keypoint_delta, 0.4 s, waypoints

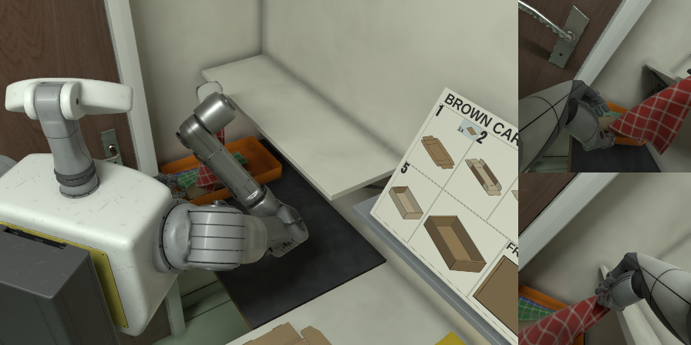R -134 750 1170, 7 85 53, -28 -49 82, 0, tips 17 40 135, 26 54 136, 6 53 136, -11 51 131. L -239 945 1081, 79 31 52, 55 0 -84, 43, tips 14 -21 134, 25 -80 135, 6 -80 136, -11 -81 131. Base. Camera 1108, 0 64 77, 100 1 0

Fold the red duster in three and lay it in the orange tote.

Rt502518494i497489496m500493496r500500500 L500500500498500504503500496t500500500i500500500m500500500
